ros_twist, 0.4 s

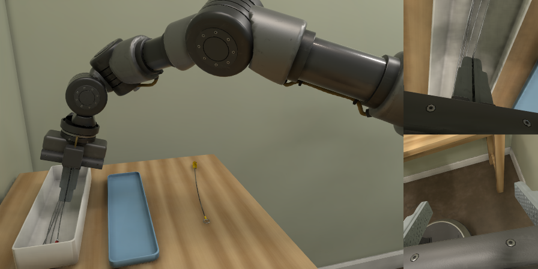R 454 -24 232, -2 82 -57, 100 0 -5, 110. L 418 843 45, 1 28 -96, -3 -96 -28, 1. Camera -212 743 349, 92 -26 -30, -28 -96 0

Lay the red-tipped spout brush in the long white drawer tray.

right_twist: {linear: {x: 0.000, y: 0.000, z: 0.000}, angular: {x: 0.00, y: 0.00, z: 0.00}}
right_gripper: {position: 0.110}
left_twist: {linear: {x: -0.002, y: -0.001, z: -0.038}, angular: {x: -0.01, y: 0.01, z: 0.00}}
left_gripper: {position: 0.006}
